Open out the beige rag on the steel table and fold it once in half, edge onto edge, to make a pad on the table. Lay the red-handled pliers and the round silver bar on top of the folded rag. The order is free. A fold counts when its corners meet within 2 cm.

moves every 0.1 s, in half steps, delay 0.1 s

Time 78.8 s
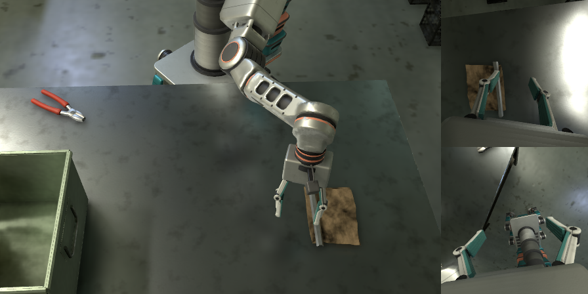C553 R445703538500600500432500573144e394646604 L554752387499597474404507529078e522717476

L352498521489542496500
L361498525491540496500
L406498519493526497500e470528533
L455498510496512499500e513536511
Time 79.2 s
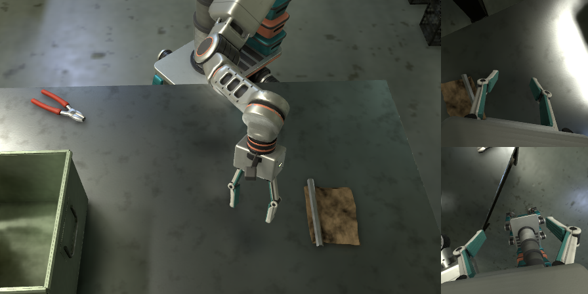C553 R445703538500600500432500573144e394647604 L527752390495595468415513551082e506721485

Le545542496
Le556538490
L481500503502506501500e543530494
L434500519500520500500e506524511
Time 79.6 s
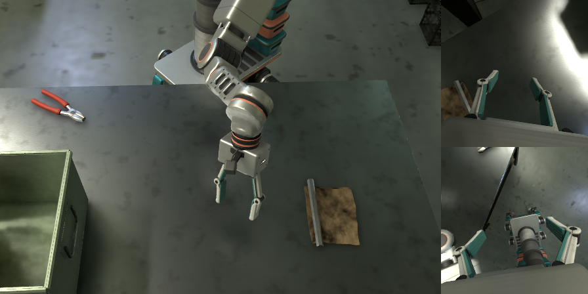C553 R445703538500600500432500573144e393647604 L521752391494594467418515556082e511728487

L390500534498532499500e469518529
L363500547498540499500e450514540
L358498554498542499500e447510541
L361500559500542500500e448508544
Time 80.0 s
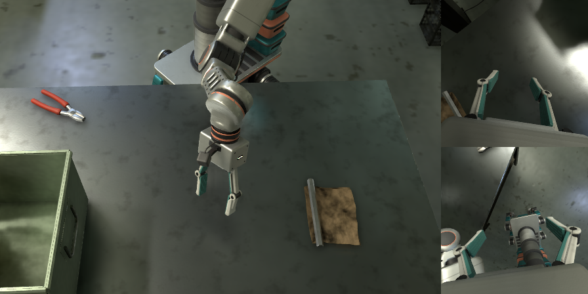C553 R445703538500600500432500573144e394647604 L505752396490594468428516568082e508732491

L364500562500542500500e450506545
L364500567500542500500e450502545
L365500569498542499500e452502545
L368500572498540499500e454500544
